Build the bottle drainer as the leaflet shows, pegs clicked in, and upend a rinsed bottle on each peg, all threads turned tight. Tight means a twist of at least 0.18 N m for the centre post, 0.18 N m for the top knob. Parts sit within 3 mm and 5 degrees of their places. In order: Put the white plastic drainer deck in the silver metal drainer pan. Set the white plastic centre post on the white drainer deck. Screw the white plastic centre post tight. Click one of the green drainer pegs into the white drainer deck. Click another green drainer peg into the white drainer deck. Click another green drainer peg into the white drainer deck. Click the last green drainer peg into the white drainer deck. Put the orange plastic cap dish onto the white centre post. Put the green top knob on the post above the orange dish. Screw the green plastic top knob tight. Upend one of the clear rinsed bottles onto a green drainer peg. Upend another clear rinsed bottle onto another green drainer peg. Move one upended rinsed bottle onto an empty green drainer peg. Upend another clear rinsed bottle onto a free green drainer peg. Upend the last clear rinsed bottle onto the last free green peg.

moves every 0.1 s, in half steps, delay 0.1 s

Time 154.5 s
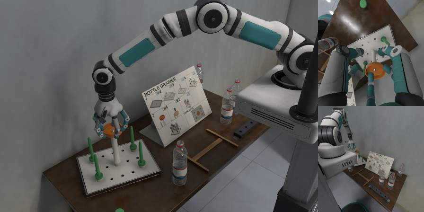C533 R447678480500600500441500580064t500460646i537488646m524533646r477532646l462488646e538567488

R519552421498432500500t500503501m498497501r502498501l503501501
R517560425500436500500t500503499i495502499m497496499r503496499l506502499
R518566429500438500500t500501500i500500501m499500500r501500500l501500500
R516568432498438500500t500501500i499500500m499499500r501499500l502500500
R517570436498436500500t500500501i501500501r500501501l499500501
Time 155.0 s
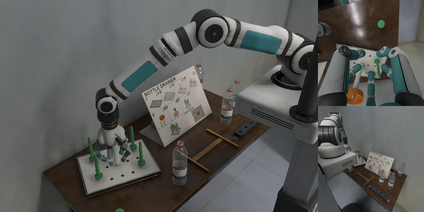C533 R451694459500600500404500529055t500464646i534489646m521529646r479529646l467489646e536574477

R517572438498434500500l499500500
R515570440498432502500
R516568444500430502500
R514564450500430502500
R513562454498432500500
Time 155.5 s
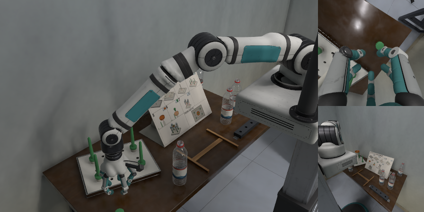C533 R455714443501600500406501465055t500464647i534489647m521529646r479530647l466489646e534590467

R511552460498444500500
R509536473500460502500
R506518485500478502500
R505506493500492500500
hold
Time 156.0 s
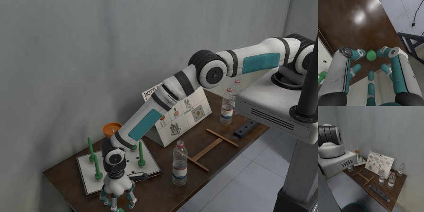C533 R456725435500600500427500432055t500464647i534489647m521529646r479530647l466489646e534602462

hold
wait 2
R500512500
R496528500
R494546499
R494556499
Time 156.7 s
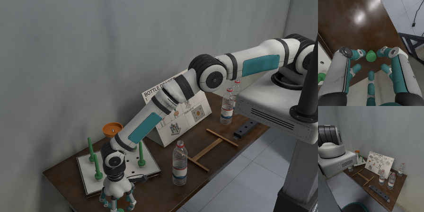C533 R455729434501600500427501432055t500464647i534489647m521529646r479530647l466489646e534607462

R498552500
R502536502
R504516500
hold
hold
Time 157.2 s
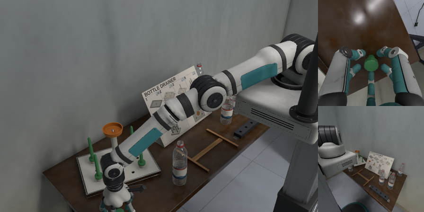C533 R454741434501600500427501432055t500464647i534489647m521529646r479530647l466489646e537625463

Rt500502500i498501500m499499500r501498500l501500500
Rt500506500i494502500m497496500r503495500l504501500
hold
Rt500506500i494501500m497496500r503495500l504501500
Rt500506500i494501500m497496500r503495500l504501500
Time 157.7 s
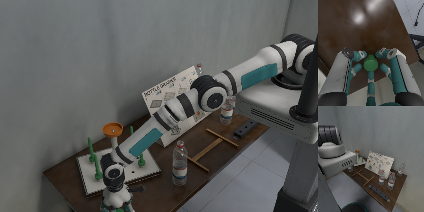C533 R454741434501600500427501432046t500470647i530491647m518526646r482526647l469490646e537625463

Rt500506500i494502500m497496500r503495500l504501500
Rt500506500i494502500m497496500r504495500l504502500
Rt500506499i494502499m497496500r504495499l504502500
Rt500506499i494502499m497496500r504495499l504502500
Rt500500499i499500499m497496500r501499499l505501500
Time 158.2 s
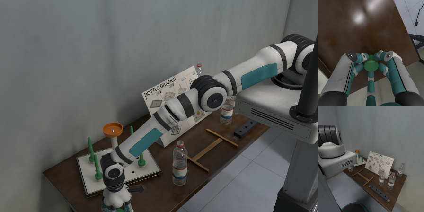C533 R454740434501600500427501432033t500477647i522493647m515521647r485520647l474492647e537625463

Rm500500499l505501500
Rm501500499l505501500
Rt500505499i495502498m497495498r504495498l503501499
Rt500509497i489504496m493490496r507491496l507503496
Rt500509496i487505494m491489494r508489494l509503494
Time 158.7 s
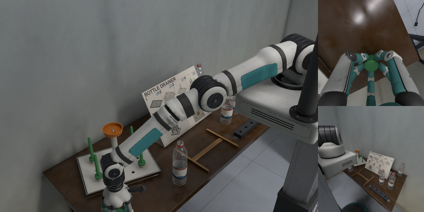C533 R454740434501600500427501432032t500477647i523493647m515520647r486520647l478493647e537625463

hold
Rt500508496i488504494
Rl509504495
Rt500509496m493489494
Ri487504494r509490494l510504495
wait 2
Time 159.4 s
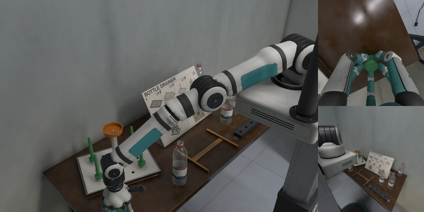C533 R454741434501600500427501432030t500478646i521493647m514519647r486519647l478493646e537625463

Rm492488494r509489494
hold
Rt500510496i486504493l511505495
Rm492487493r510489493
hold
R506486501t500510495i485505492m491487492r510488492l512505494
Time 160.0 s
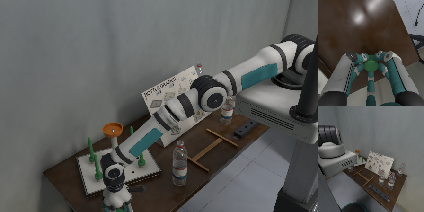C533 R454741434501600500427501432030t500478647i521493647m514519647r486519647l478493646e537625463

R506470501500498500500
R501446510498484500500t500511495i484505492
R501422526498462500500m491486492r510487492l513505493
R499406542500448500500
R496406555502444500500
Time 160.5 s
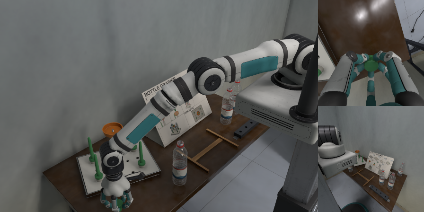C533 R454727438500600499441500419030t500478647i521493647m514519647r486519647l478493646e534609464

R495412563500444500500
R495414565500444500500
R496416569500444500500
R496418571502444498500
R496420573502446498500
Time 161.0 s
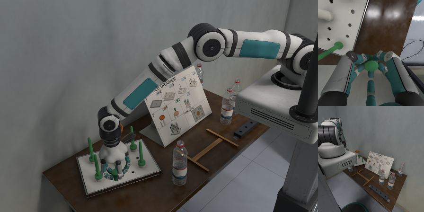C533 R452704456500600499491499400030t500478647i521493647m514519647r486519647l478493646e534584473

R494422573500444500500
R493426577500442500500
R493430581500442500500
R492438588500440500500
R489446592502438500500
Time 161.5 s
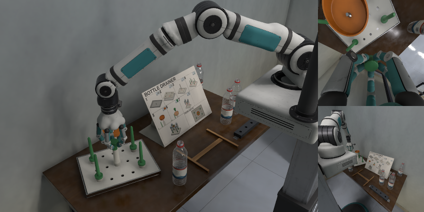C533 R449684477500600500545500411030t500478647i521493647m514519647r486519647l478493646e537570484

R485458594502438500500
R483466595500442500500
R485476582500454500500
R491484557500470500500
R498492532500486500500
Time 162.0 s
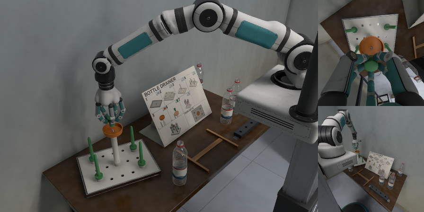C533 R444675503500600500584499445030t500478647i521493647m514519647r486519647l478493646e537569497

R501496512
hold
R504496500502500502500
hold
R504496500500500500500
